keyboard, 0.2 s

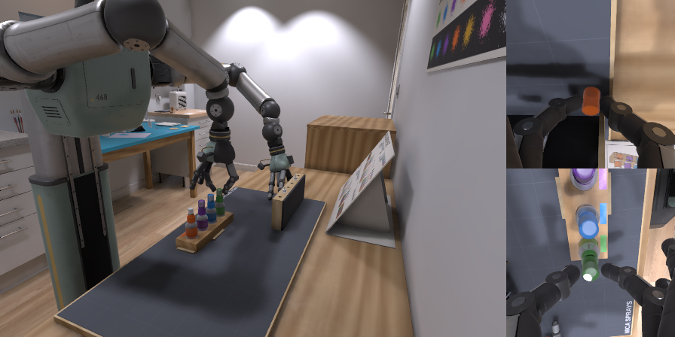R -96 308 806, -3 100 3, -92 -4 39, 21, tips 0 -20 145, 23 78 145, 0 19 146, -23 78 145. L 139 400 1019, 27 94 -22, 53 4 84, 14, tips 0 17 145, 23 -98 134, 0 -15 147, -23 -101 130. Base. Camera 440, 1 29 96, 100 -2 0

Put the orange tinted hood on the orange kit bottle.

R> z3 index 0 14 -8 ring 0 13 -7 L> x14 thumb 0 -2 -1 index 0 7 6 middle 0 3 -1 ring 0 2 2
